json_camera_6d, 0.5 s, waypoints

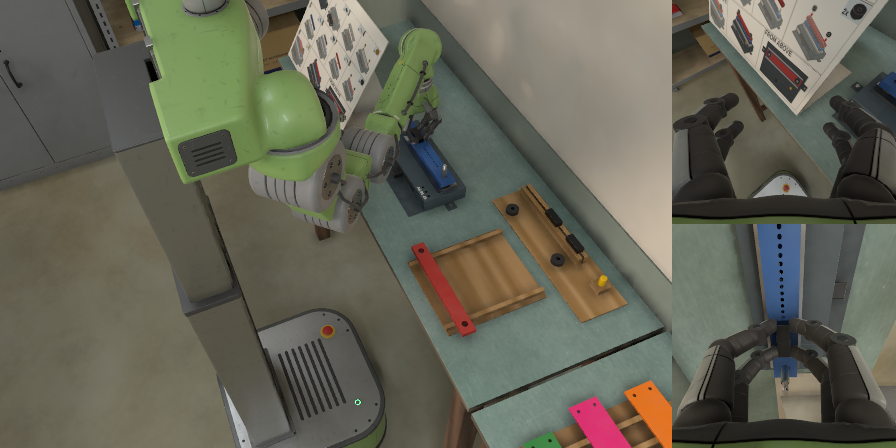R 201 -224 1527, 8 62 78, -93 32 -16, 10, tips 18 -14 146, 18 12 146, -18 13 146, -18 -13 146. L -43 -257 1543, 30 -22 93, 94 21 -26, 101, tips 18 59 146, 18 -58 147, -18 -58 146, -18 59 147. Base. Camera 1999, -8 -62 -78
{"right": {"position": [0.201, -0.224, 1.527], "rotation": [0.350, 0.715, -0.605, -0.933, 0.321, -0.160], "gripper": 0.010, "thumb": [0.018, -0.014, 0.146], "index": [0.018, 0.012, 0.146], "middle": [-0.018, 0.013, 0.146], "ring": [-0.018, -0.013, 0.146]}, "left": {"position": [-0.043, -0.257, 1.543], "rotation": [0.137, -0.954, -0.267, 0.943, 0.208, -0.259], "gripper": 0.101, "thumb": [0.018, 0.059, 0.146], "index": [0.018, -0.058, 0.147], "middle": [-0.018, -0.058, 0.146], "ring": [-0.018, 0.059, 0.147]}, "base": [0.000, 0.000, 0.000]}

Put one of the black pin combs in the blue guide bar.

{"right": {"position": [0.205, -0.228, 1.512], "rotation": [0.350, 0.714, -0.606, -0.932, 0.327, -0.154], "gripper": 0.016, "thumb": [0.018, -0.017, 0.146], "index": [0.018, 0.016, 0.146], "middle": [-0.018, 0.016, 0.146], "ring": [-0.018, -0.016, 0.146]}, "left": {"position": [-0.043, -0.257, 1.544], "rotation": [0.137, -0.954, -0.268, 0.943, 0.208, -0.259], "gripper": 0.101, "thumb": [0.018, 0.058, 0.146], "index": [0.018, -0.058, 0.146], "middle": [-0.018, -0.058, 0.146], "ring": [-0.018, 0.059, 0.147]}, "base": [0.000, 0.000, 0.000]}
